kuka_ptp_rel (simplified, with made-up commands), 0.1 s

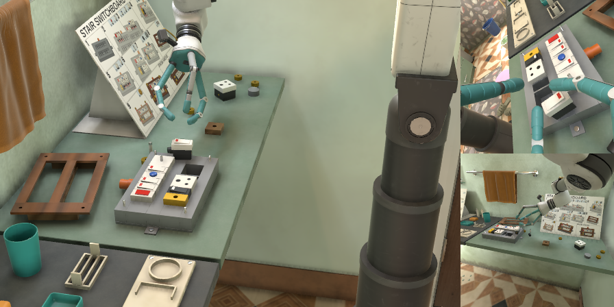R joints 36 55 -49 83 125 -78 65, 475 -207 130, -16 86 -49, 44 -39 -81, 34, tips 0 -25 199, 20 12 198, -20 12 198. Torso joints 518. Base. Camera 88 1057 779, 19 -85 -49, -98 -21 -1

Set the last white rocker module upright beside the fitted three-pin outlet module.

PTP_REL {A1 0.59, A2 0.93, A3 -0.93, A4 4.29, A5 -4.74, A6 1.58, A7 -0.08}
GRIP(15.0)
SET_index({index_x 1.9, index_y 1.3, index_z 0.7})
SET_middle({middle_x -2.0, middle_y 1.3, middle_z 0.6})
